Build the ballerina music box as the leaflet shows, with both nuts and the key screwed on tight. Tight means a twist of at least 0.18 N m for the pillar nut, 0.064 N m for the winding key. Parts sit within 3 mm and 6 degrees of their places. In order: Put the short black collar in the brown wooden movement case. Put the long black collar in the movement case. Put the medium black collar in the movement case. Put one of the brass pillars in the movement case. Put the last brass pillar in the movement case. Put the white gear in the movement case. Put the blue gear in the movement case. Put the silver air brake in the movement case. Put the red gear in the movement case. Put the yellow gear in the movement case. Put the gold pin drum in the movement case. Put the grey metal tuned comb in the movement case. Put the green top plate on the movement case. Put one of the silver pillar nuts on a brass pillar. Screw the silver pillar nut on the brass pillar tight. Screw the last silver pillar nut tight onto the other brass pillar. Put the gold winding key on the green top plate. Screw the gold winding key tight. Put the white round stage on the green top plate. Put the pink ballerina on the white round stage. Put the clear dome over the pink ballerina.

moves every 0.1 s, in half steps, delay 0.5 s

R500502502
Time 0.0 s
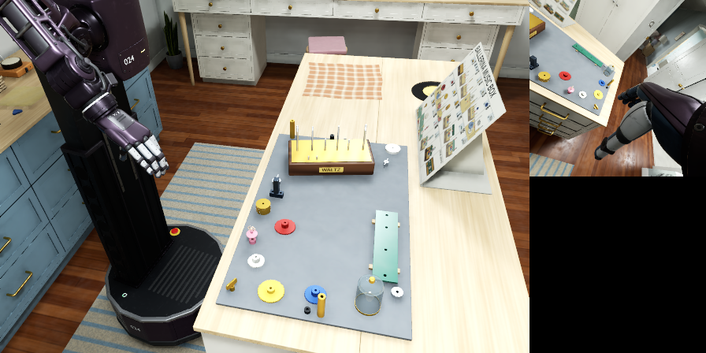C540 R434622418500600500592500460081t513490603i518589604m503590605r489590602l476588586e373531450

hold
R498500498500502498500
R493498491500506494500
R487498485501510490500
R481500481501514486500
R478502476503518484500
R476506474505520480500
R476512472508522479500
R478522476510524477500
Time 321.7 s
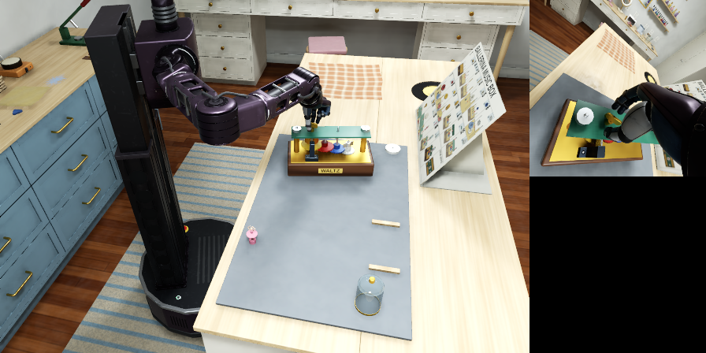C540 R526663511500600500543500590032t512517605i520562606m505561605r492534556l482533550e468616446

hold
hold
R496502502
hold
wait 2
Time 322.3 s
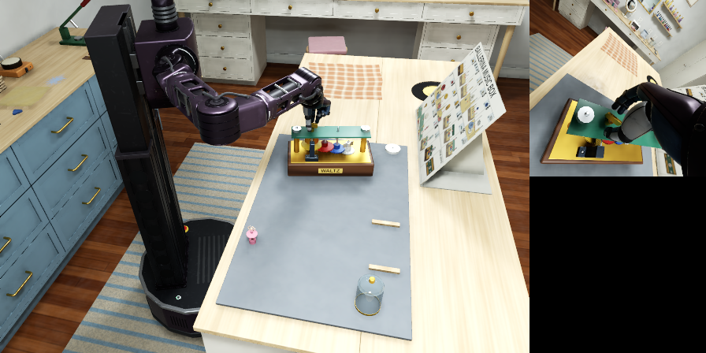C540 R526663511500600500542500591032t512517605i520562606m505561605r492534556l482533550e468616446

Rt500506500i500493500m500495500
hold
Rt500505500i500493500m500495500
Rt500505500i500493499m500495500
Rt500504500i500493500m500495500
Rt500505500i500494500m500495500
Rt500505500i500494500m500495500
Rt500505500i500493500m500495500
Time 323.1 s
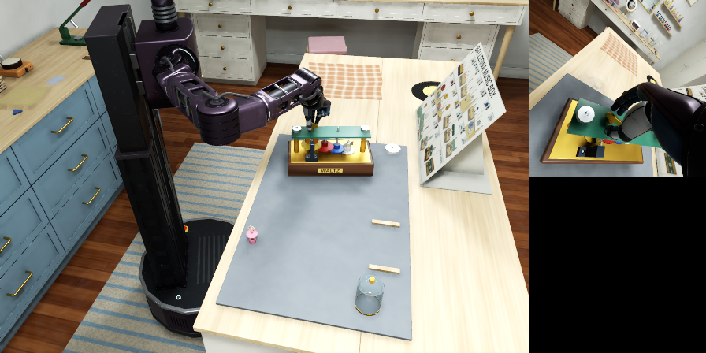C540 R526663511500600500542500591022t512522605i520556606m505557605r492534556l482533550e468616446

Rt500505500m500495500
R496502502500504500500t500506500i499499499m500495500
R496502502500510500500t500506500m500495500
R496502502500518498500t501507497i498492497m500497498
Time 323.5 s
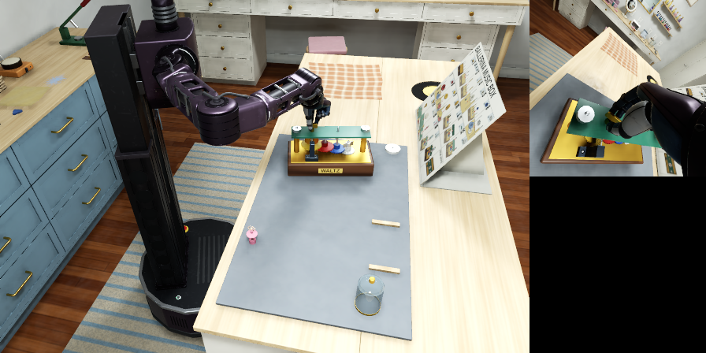C540 R526663511500600500542500591010t513527605i520548606m505551605r492534556l482533550e468616446

R496502502498530498500t502519491i497485495m499491494r500500498l500500498
R496502504498542500500t504529483i495481492m498485490
R496502502500550500500t505531482i494481491m498484490r500500497l501500498
R496502502500552500500i493484492l501501498e496492500
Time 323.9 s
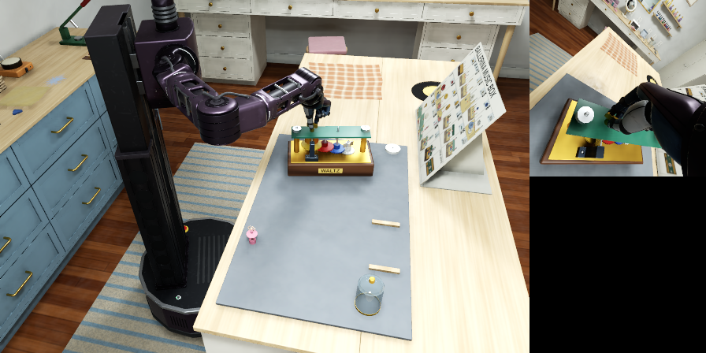C540 R526663511499600501543500590002t513532605i520546606m505546606r492534556l482533550e468616445

R496502502500550500500t506531482r500500498
R496502502500550500500m497484490r500500498l500500498
R496502502500550500500r500500498l500500498
R496502502498552500500
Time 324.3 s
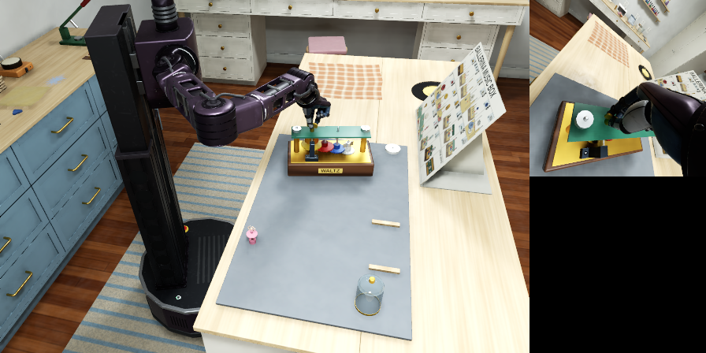C540 R526663511500600500564500577000t512533604i521542606m506546605r492534554l482533549e466616444

R496502502498552502500t507531482m498483490r500500498l500500498
R496502502500550502500
R496502502500550500500
R496502502500552500500r500501498l500501499e528480522
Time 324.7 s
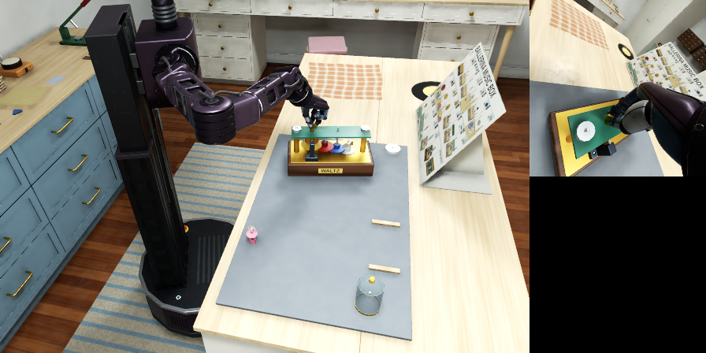C540 R526663511500600501587499549000t511534604i521542605m506546605r492534551l482534546e467615445

R496502502498552500500e532468528
R494502502498552502500e532460532
R494502502500550502500e529452538
R494502502500548502500t509531482i494486493m499481488r499501499e525440542
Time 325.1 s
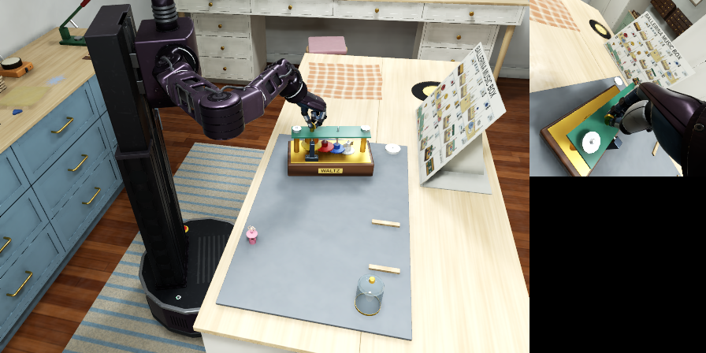C540 R526663511500600501599500515000t511534604i521542605m505546605r492534549l482534544e472613448

R494500502500538500500e517448537
R494500502500526500500e508466525
R494502502500520502500e505476516
R494502502500518502500t511531482i495488494m498480487r500501500e503480514
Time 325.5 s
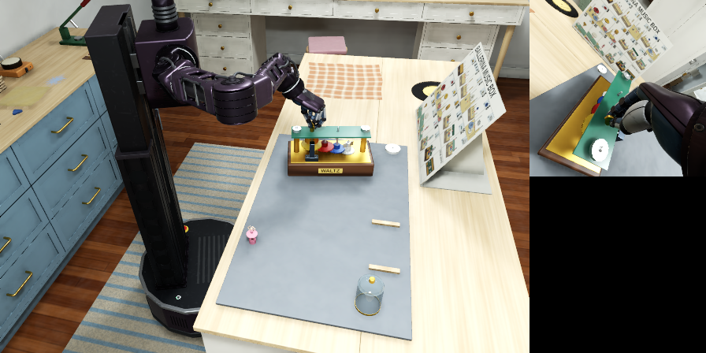C540 R526663511500600500598500479000t510534604i521541605m505548606r492535548l482535543e479605455

R496500502500494500500e491512485
hold
hold
hold
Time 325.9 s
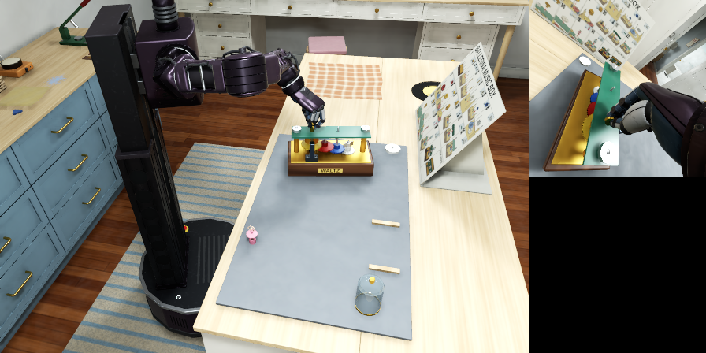C540 R526663511501600500590500456000t509534604i521540605m506548606r491535547l482535543e483596463

R496500502500500500500t512531481m498479487
R496500502500502500500
R496500502500508500500e498494500
R496500502500510500500e498490504
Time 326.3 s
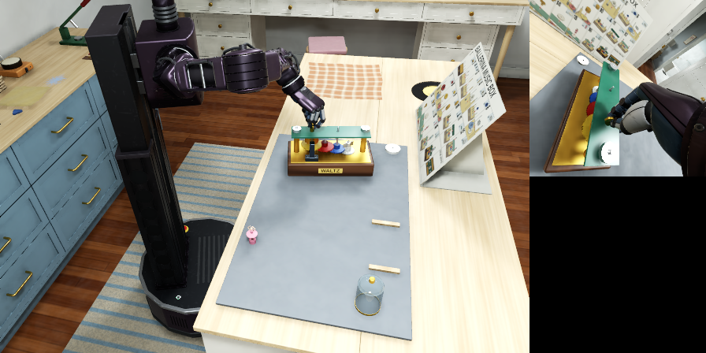C540 R526663511501600500590500457000t510534604i520540605m506548605r491536547l482535543e483597462

hold
R494500500t514532481
hold
hold
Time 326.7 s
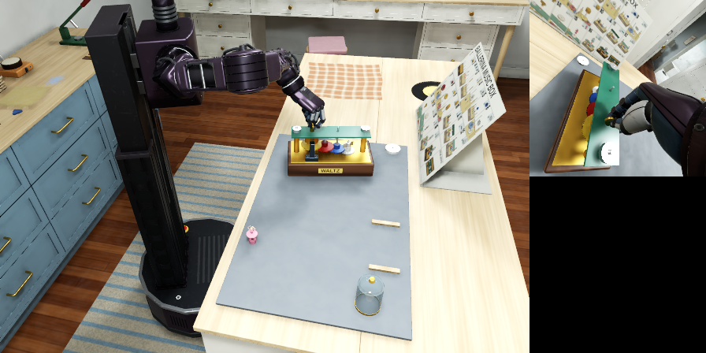C540 R526663511501600500589499455000t509534604i520540605m505548605r491536547l482535543e483596463

R496500502500500500500
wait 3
Rt511522490i498493497m499485492
Rt503506498i499498499m500496498
Rt500499500i500501500m500501500
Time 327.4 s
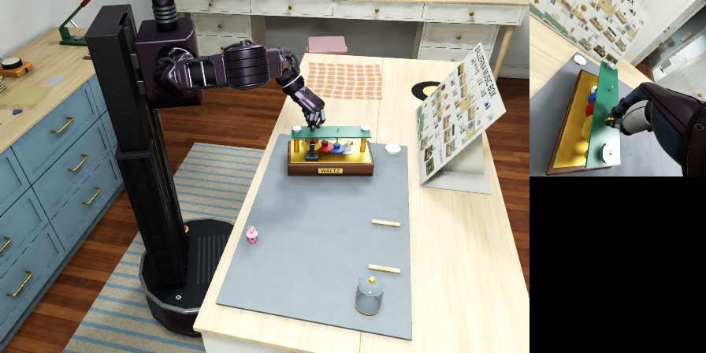C540 R526663511502600500588499453000t509533604i519539605m505548605r491536547l482535543e483595463

Rt500497500i500503500m500503500
Rt501494500i500508500m500506500r500500501l500500501
Rt503483500i501520500m499515499r500498503
Rt503486500i500516500m499516499r500499503l500498504
Rt502492500i500513500m500506500r500499505l500499503
R498502504i499505500m500499500
Rm500496500r500500503l500500501
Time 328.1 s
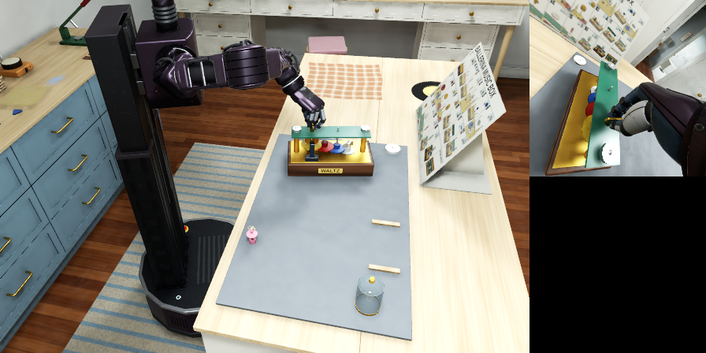C540 R526663511501600500588499452004t509530604i520542605m506551606r491536547l482535543e483595463

Rl500500501
Rr500500502
Rl501500501
Rl501500501
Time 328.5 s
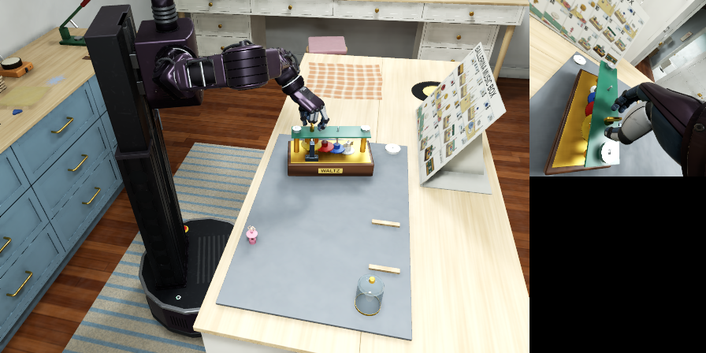C540 R526663511501600500588499452034t512517604i520561605m505565605r491535552l481534547e483595463

Rr500499501
Rt501497500i500503500m500503500l500500501
Rt501487500i500513500m500513500
R496500504500502500500e492494495
Re492492497
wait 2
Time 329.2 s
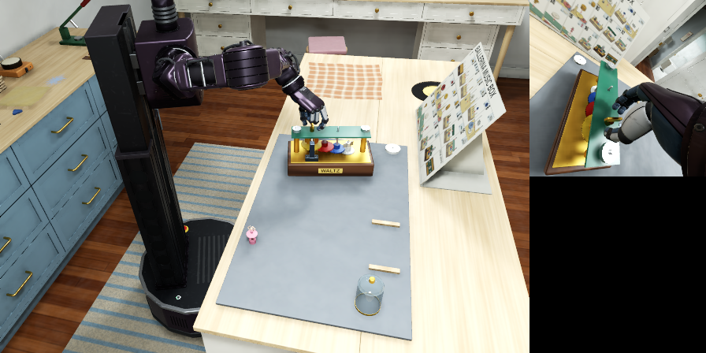C540 R526663511501600500588499453033t512517604i519562605m505562605r492534556l482534549e483595463

hold
R498488502e488490493
R500468504e480470497
R525466510500494500500e487472507
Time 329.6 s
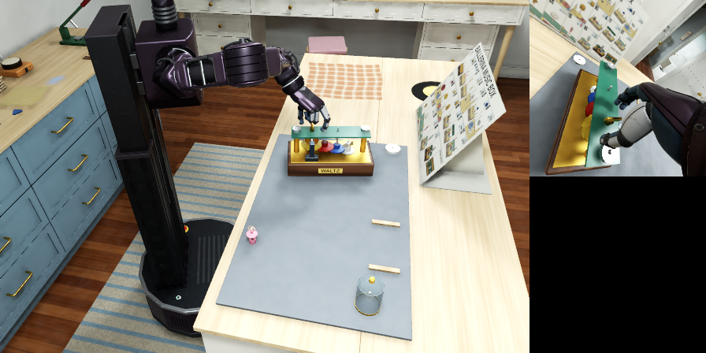C540 R526663511501600500588499452057t513504604i519574605m505574605r492534556l482534549e483593464

R559480518500486500500
R587498523498482500500
R596510525498480500500
R598518525500480498500
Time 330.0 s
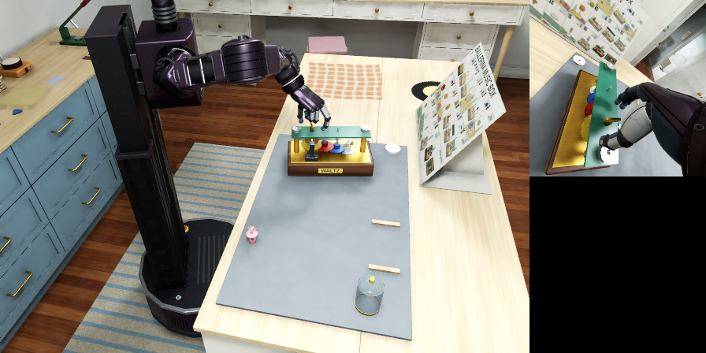C540 R526660511501600500588499452059t513504604i519574605m505575605r492534556l482534549e482590465

R596524525500480498500e543554519
R593536523500480496500e547574518
R587552521500482498500e546576524
R581562520500484498500e541562535
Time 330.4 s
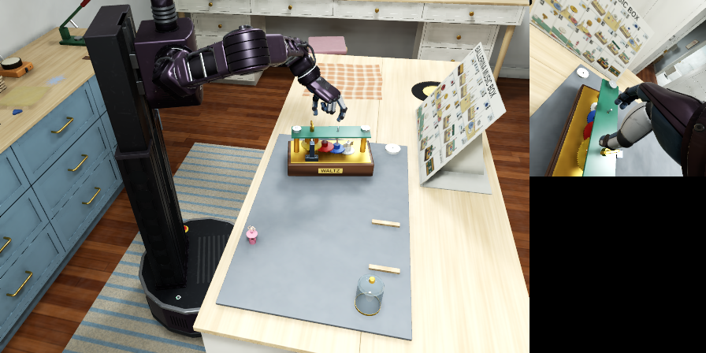C540 R543658515500600500593500462059t513504604i519574605m505575605r492534556l482534549e486590471

R577570522500484496500
R575572522500484496500
R573572519500484496500
R567570517500486498500
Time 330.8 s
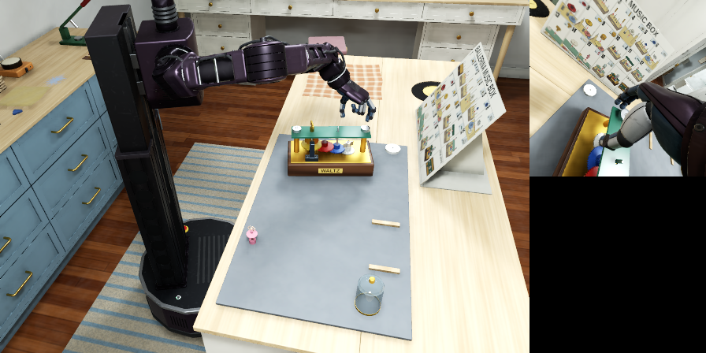C540 R562665519501600500597499475059t513504604i519574605m505575605r492534556l482534549e496601476

R559562516498488498500
R545550513498490498500
R527536510500492496500
R512520505
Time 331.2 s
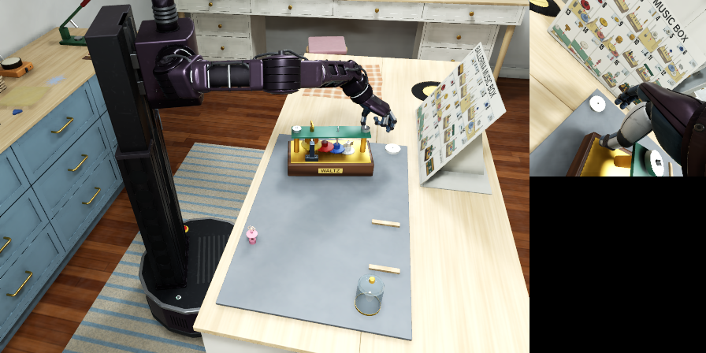C540 R579679523501600500599499486059t513504604i519575605m505575605r492534556l482534549e504613487

hold
hold
R492502503
hold
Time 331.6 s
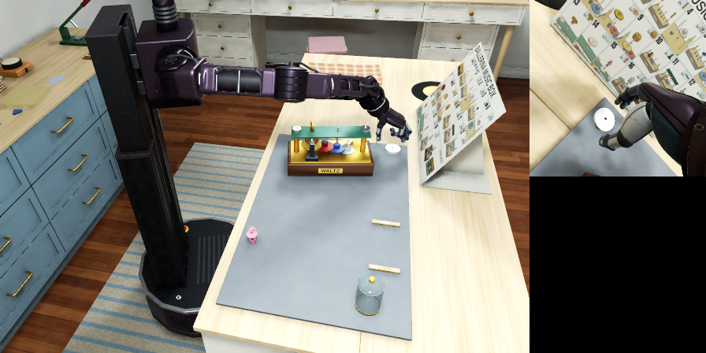C540 R590689526502600500600498494059t513504604i519575605m505575605r492534556l482534549e508624497

hold
hold
hold
hold
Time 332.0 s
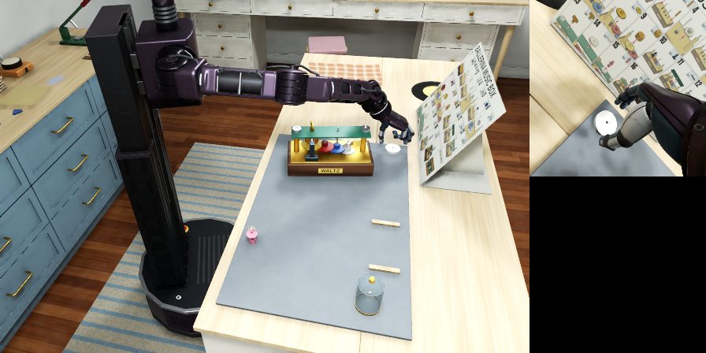C540 R591690526503600500600497494059t513504604i519575605m505575605r492534556l482534549e508626498

hold
hold
R494498502
R494496502
hold
hold
R492500501
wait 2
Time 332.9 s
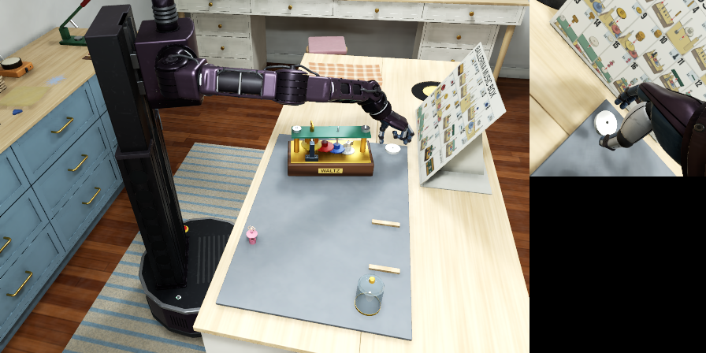C540 R591690526503600500600497494059t513504604i519575605m505575605r492534556l482534549e508626498

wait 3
R492502501
R492506501
R494510502
R494512502
R492512501
R492512501
R492512501
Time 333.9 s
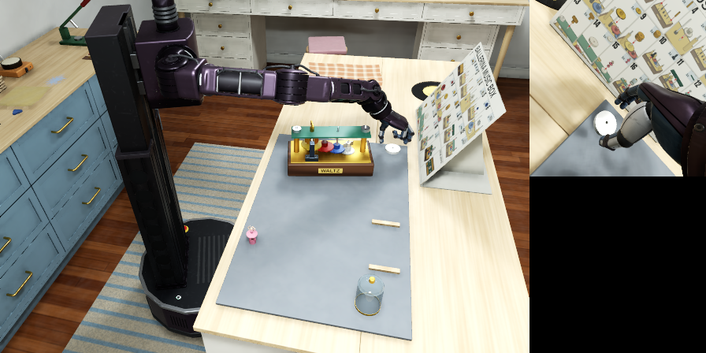C540 R591690525503600500600497494059t513504604i519575605m505575605r492534556l482534549e508626498

R494512502
R494510502
R492510501
R492512501
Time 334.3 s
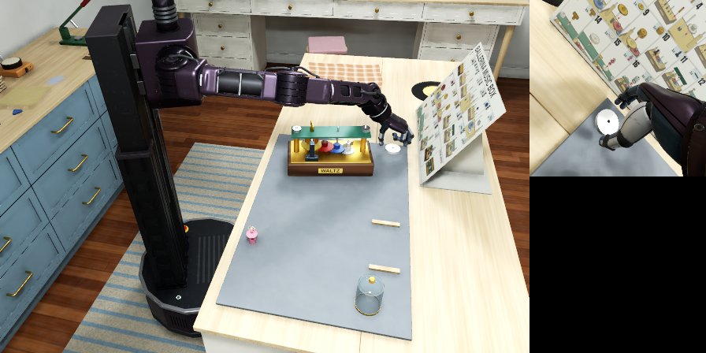C540 R591693525503600500600497494059t513504604i519575605m505575605r492534556l482534549e508628498

R492512501
R492512503
R492500501
hold
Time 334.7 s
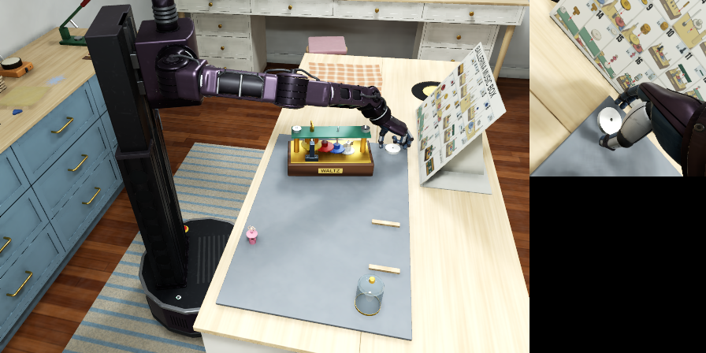C540 R591695525503600500600497494059t513504604i519575605m505575605r492534556l482534549e508629499

hold
hold
hold
hold
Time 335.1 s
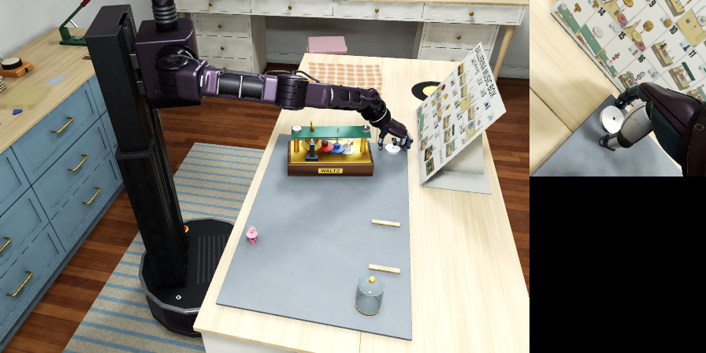C540 R591697525503600500600497494058t513504604i519575605m505575605r492534556l482534549e508630499

Rt500507500i500494500m500495500l501499501
hold
Ri500494500m500495500
Rt500505500i500495500m500495500
Rt500505500i500495500m500495500
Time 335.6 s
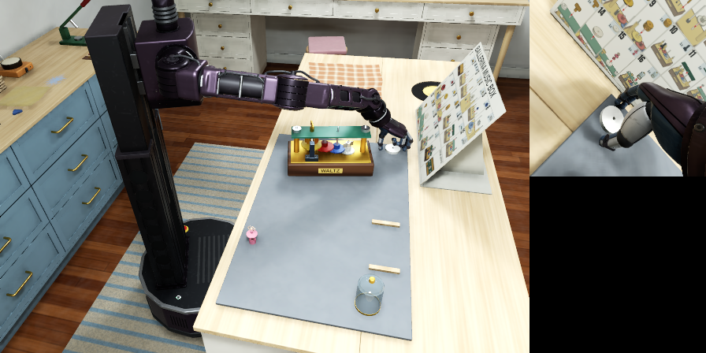C540 R591697525502600500600498494059t513504604i519575605m505575605r492534556l482534549e508630499

R492500503t500505500i500495500m500495500
Ri500495500m500495500
R494502502t500500501i500501500m500495500
Rt500505500i500499500m500499500r500500499
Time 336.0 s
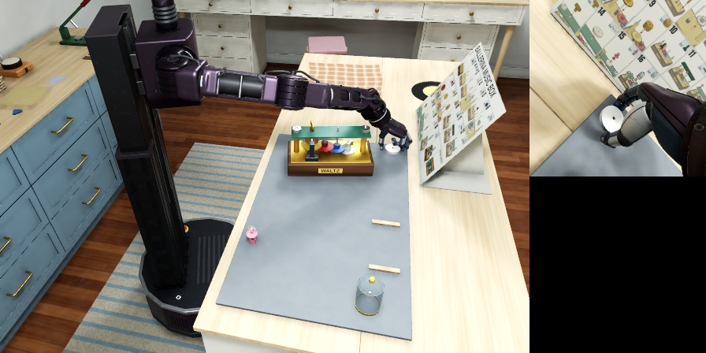C540 R591696525502600500600498494047t513509604i519567605m505568605r492533556l483533550e508630499

R492504503t500511499i500497500m500498499r500500498l500500498
Rt500513498i500495499m500497498r500500497
Rl501500498
R494506502t501512499i500494499m500495499r500500497l501500498
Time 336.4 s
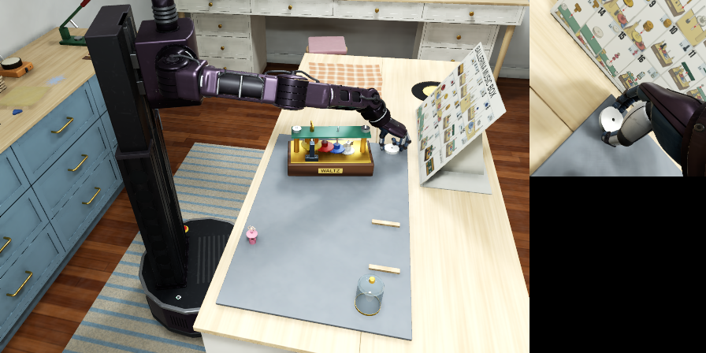C540 R591696525503600500600497494042t513509605i520564605m505564605r492533556l483533550e508630499

hold
Ri499495500r500500498l500500498
Rr500500498l500500498
hold
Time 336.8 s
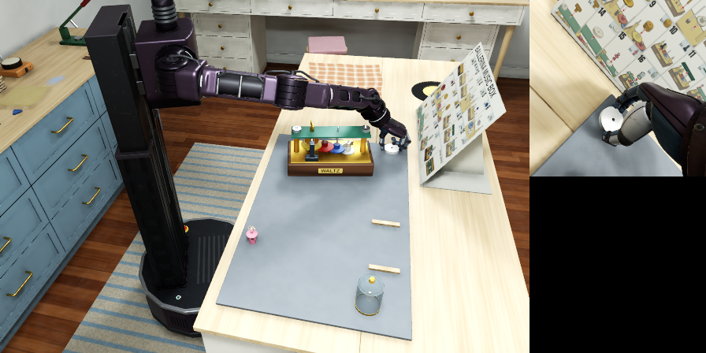C540 R591697525502600500600498494041t512511604i520564605m505564605r492533553l483533548e508630499

Rt502513499r500500498l500501498
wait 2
R494484502r500501499l500501499
R494466502
R496444502
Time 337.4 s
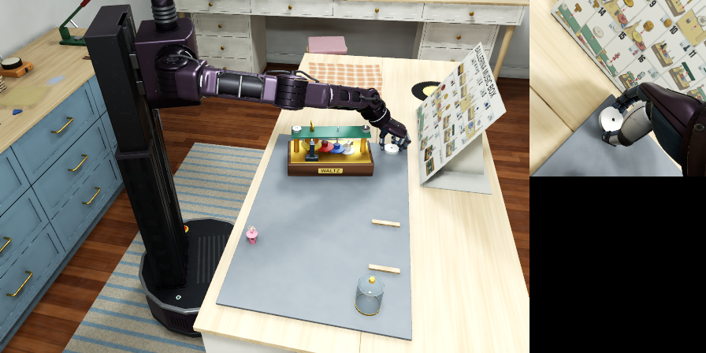C540 R591696525502600500600498494041t512511604i520564605m505564605r492533549l482533544e508630499

R492434503
R492440503t500512498r500501499l500501499
R492460501
R494480502
hold
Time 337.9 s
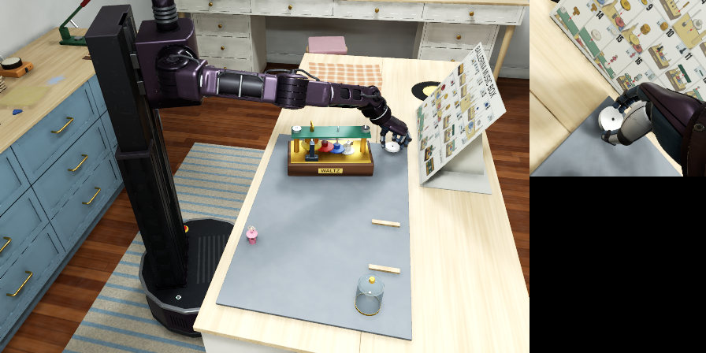C540 R591692525502600500600498494040t513511605i520564606m505564605r492534548l482534543e508627497

Rr499501500
hold
hold
B499496500
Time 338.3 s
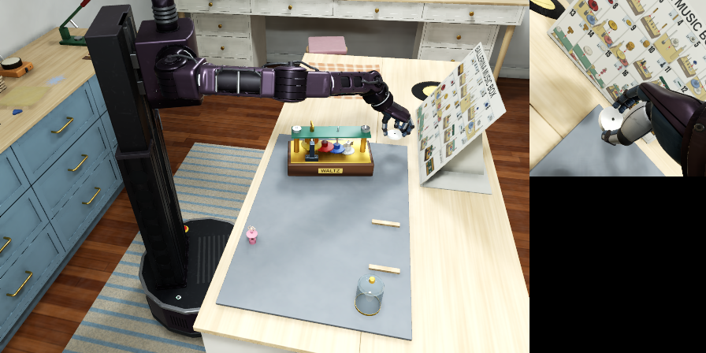C540 R591682525503600500600497494040t513511604i520564606m505564605r492535547l482535542e507622495

B496485499
B492471499
B488460498
B486456496
B487459496
